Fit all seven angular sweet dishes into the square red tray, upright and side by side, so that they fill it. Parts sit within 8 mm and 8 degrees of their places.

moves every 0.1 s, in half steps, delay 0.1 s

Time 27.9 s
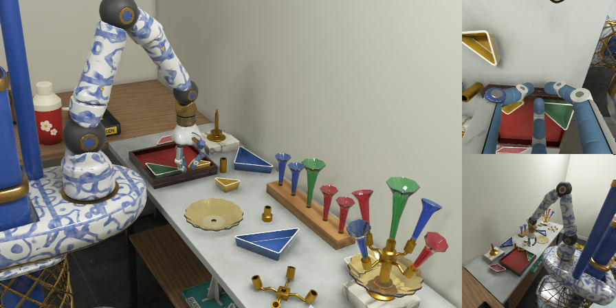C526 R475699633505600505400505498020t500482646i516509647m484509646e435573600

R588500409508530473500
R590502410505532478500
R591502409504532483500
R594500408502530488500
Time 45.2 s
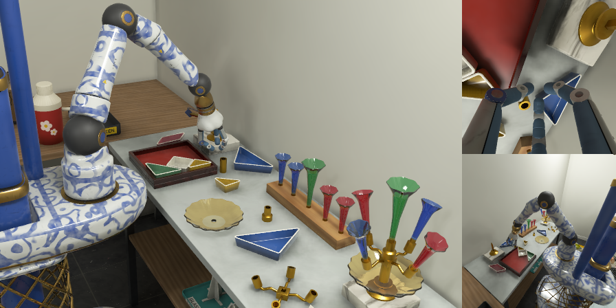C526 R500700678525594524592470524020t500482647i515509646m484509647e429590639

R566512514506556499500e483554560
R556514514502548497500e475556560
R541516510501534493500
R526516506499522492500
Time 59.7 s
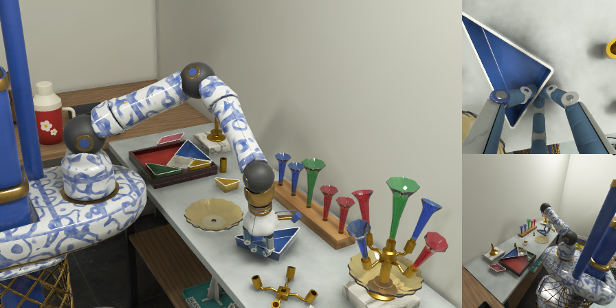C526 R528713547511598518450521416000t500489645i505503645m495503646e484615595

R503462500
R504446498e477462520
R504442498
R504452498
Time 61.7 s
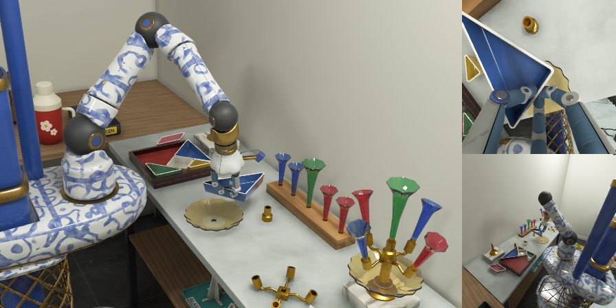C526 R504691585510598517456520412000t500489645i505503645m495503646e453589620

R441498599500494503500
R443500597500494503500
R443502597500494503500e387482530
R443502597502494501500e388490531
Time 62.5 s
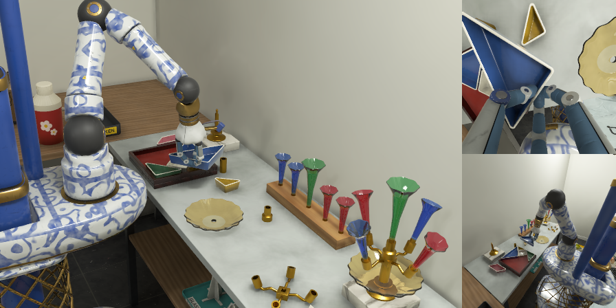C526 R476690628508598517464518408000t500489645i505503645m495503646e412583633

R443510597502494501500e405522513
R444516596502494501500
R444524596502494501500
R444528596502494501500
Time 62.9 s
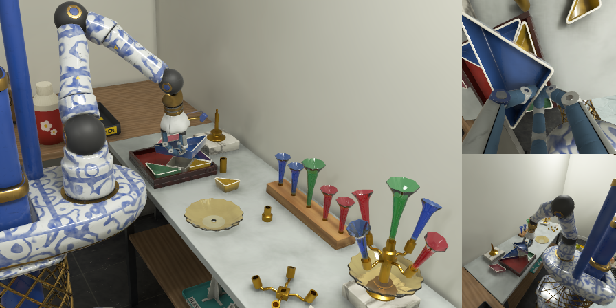C526 R463692649506598516468518407000t500489645i505503645m495503646e394587637

R445530594502494501500
R450528585503494502500
R458524572503494502500e453534511
R472518552502496501500e461530510
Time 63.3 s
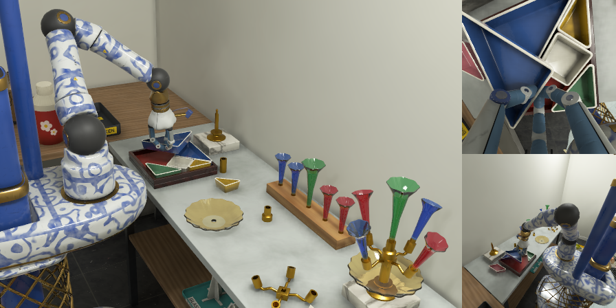C526 R451698668505598517472517406000t500489645i505503645m495503646e383593640

R483512535
R495506516
hold
R503502500
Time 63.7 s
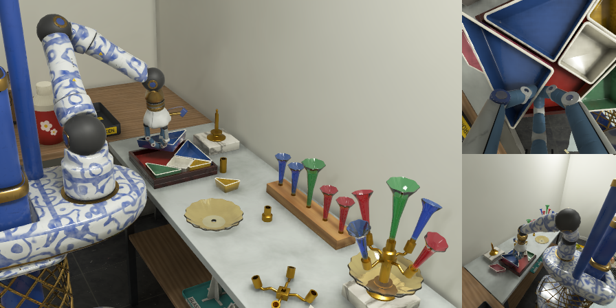C526 R447700675505598517473517405000t500489645i505503645m495503646e379597642

hold
hold
R502506497502498501500
R502512497
R502518497
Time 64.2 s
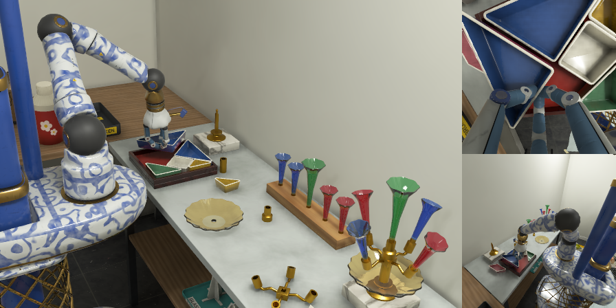C526 R447701675504598517474518405000t500489645i505503645m495503646e380597642

R501524498
R501530498
R503532500
R503530500
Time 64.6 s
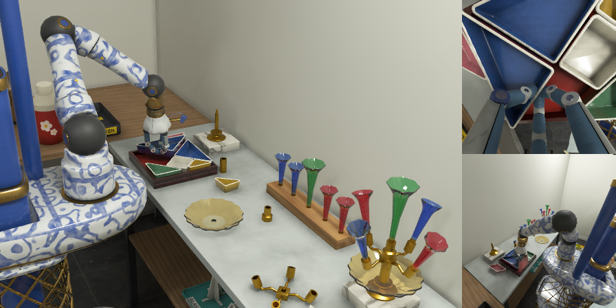C526 R447707675504598517474518405000t500489645i505503645m495503646e382599645

R504524501
R506514502
R503508502
hold
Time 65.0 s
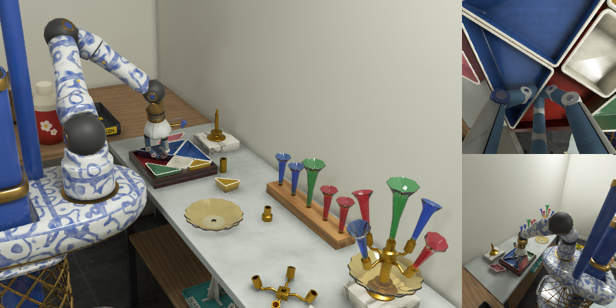C526 R447710675504598517474518405000t500489645i505503646m495503646e382601647

hold
Rt500513493i483490488m518489487
Rt500499500i499500500m501500500
Ri501500500m499500500
R503506500t500499500i501501500m499501500
Rt500498500i501500499m499500499
Rt500498500i501500499m498500499
Rt500494500i506503500m493504499
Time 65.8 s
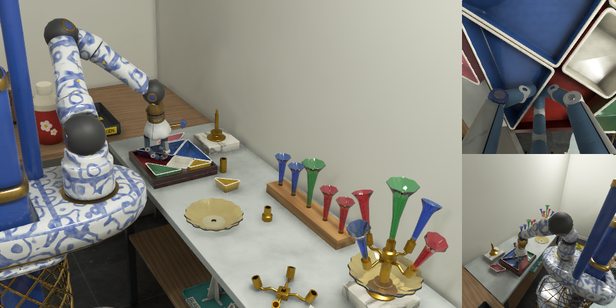C526 R447710675504598518474518405005t500486646i507505646m493505647e383601647

Ri506503501m493504500
Rt500497501i506503501
Rt500501501
R503498500
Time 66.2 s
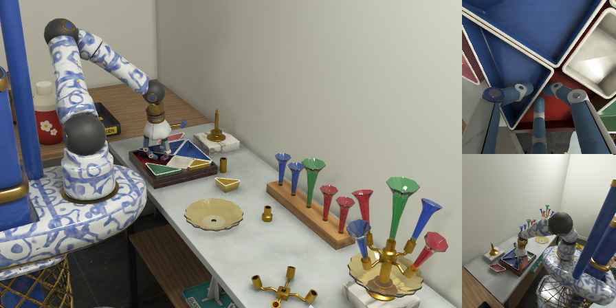C526 R447711675504598518474518405017t500481646i513508646m486508646e383601647

R503490500t500502500
R504478498
R509468495500502500500e479490481
R522464489502508497500t500499500i501501500m499500500e479490481
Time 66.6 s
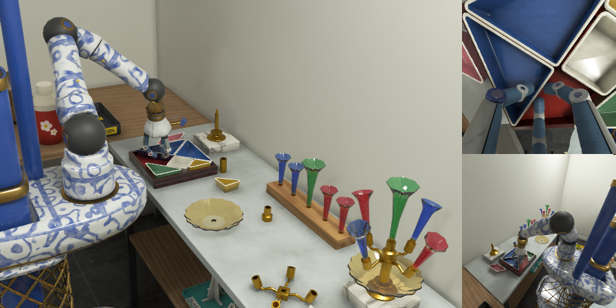C526 R447707675504598518473518405018t500483647i514508647m485509647e382599645

R539466480507516495500e488488483
R560476466508526493500
R582490453509534492500
R597502447509540492500
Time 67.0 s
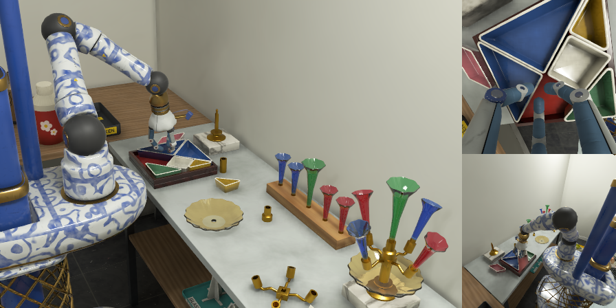C526 R455700671510597521463523410019t500482647i515509647m485509647e383596643

R602506443508544493500e544514528
R605508443503544500500e552524537
R605508443495544506500e566534540
R607510443486544514500e577548544
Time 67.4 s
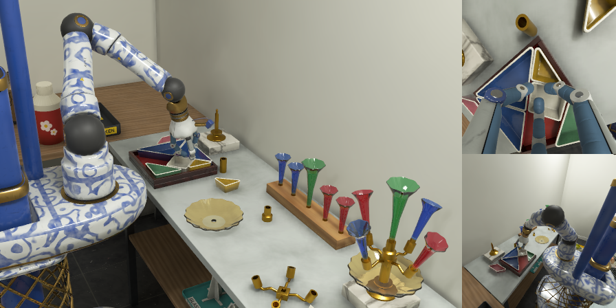C526 R476700659519596521438529427020t500482647i515509647m485509647e397598649

R608510445478544521500e589564546
R602510449473542524500e593574541
R590510454471538523500e590574528
R570508464475530518500e570560515
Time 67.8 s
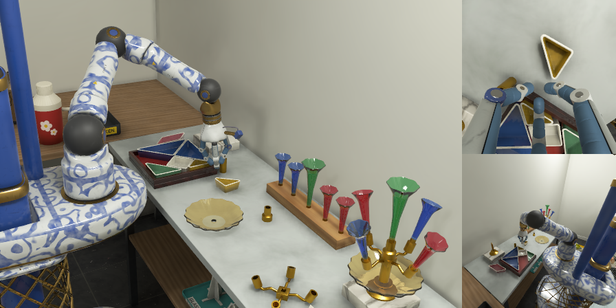C526 R498702647509600502415509448020t500482647i515509647m485509647e420611658

R548508475483520512500e545542508
R530506485491512505500
hold
hold
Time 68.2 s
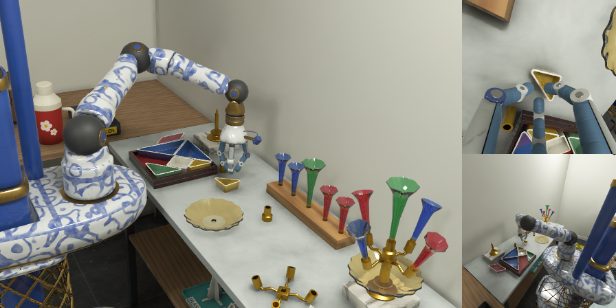C526 R509703641498599487407493463020t500482647i515509647m485509647e434621660

R503502500
hold
R503506500
R500514500
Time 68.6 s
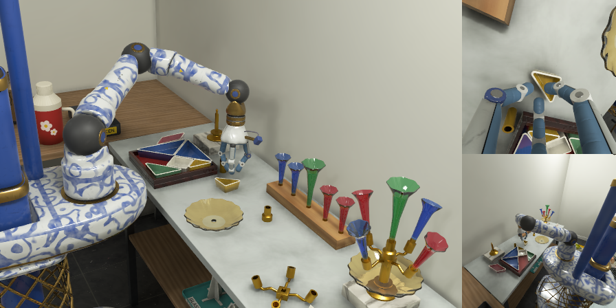C526 R509703641498599487407494464020t500482647i515509647m485509647e435621660

R500526500500502500500
R500536500
R500538500499502502500
R500536500
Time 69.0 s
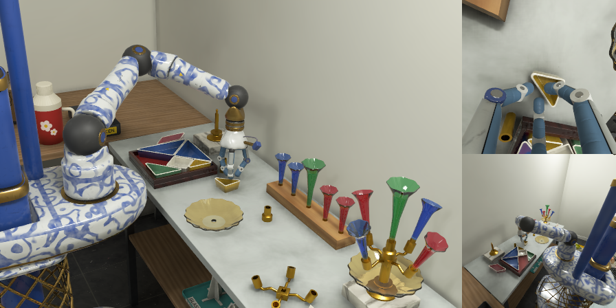C526 R509708641498599487407494465020t500482647i515509647m485509647e435623660

R503526500
R503518500
R503512500
hold
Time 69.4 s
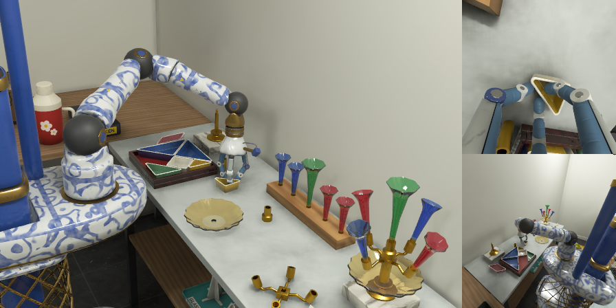C526 R508713641498599486407493465020t500482647i515509647m485509647e436626661

hold
Rt500503500i498498500m503499500
Rt500505500i496497500m504498500
Rt500505500i496497500m504498500
Rt500505500i495497500m505497500
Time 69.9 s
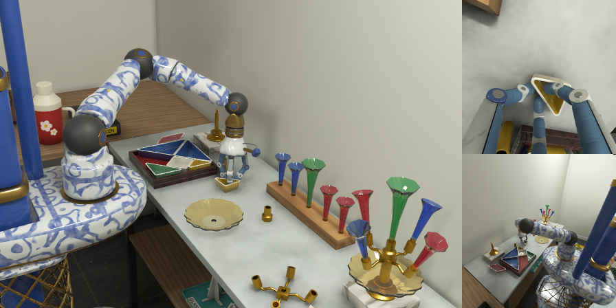C526 R508713641498599486407493465015t500485647i514508647m486508647e436626661

Rt500505500i495497500m505497500
Rt500505500i495497500m505497500
Rt500500499i499500500m505497500
Rt500501499i497499498m504498499
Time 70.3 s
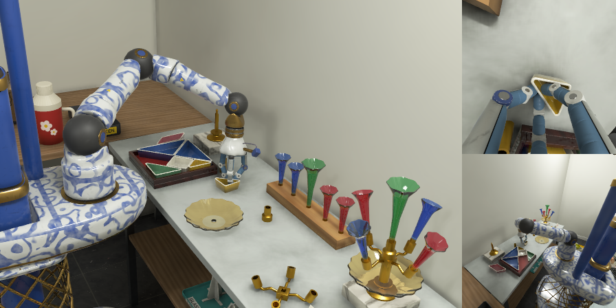C526 R508713641498599486407493465006t500490647i510506648m491505647e436626661

Rt500512494i484491490m514493491
Rt500522488i472484479m525487480
Rt500527482i465479468m532483470
R503498500
